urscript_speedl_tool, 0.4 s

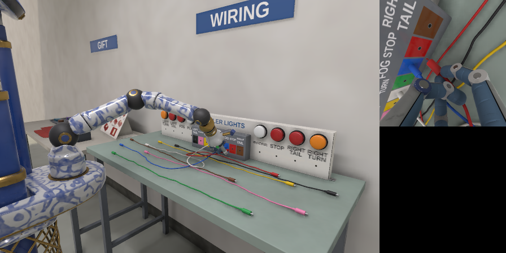R 163 373 1083, 45 78 44, -55 63 -54, 12, tips 0 26 111, 9 0 142, -8 0 142. Base. Camera 426, 0 22 98, 100 1 0

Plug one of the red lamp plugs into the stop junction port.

speedl(in_tool([0.008, -0.014, 0.010, 0.01, 0.00, 0.00]), a=5)
rq_move(232)
set_thumb([0.000, 0.000, 0.000])
set_index([0.000, 0.000, 0.000])
set_middle([0.000, 0.000, 0.000])
set_base([0.000, 0.000, 0.000])
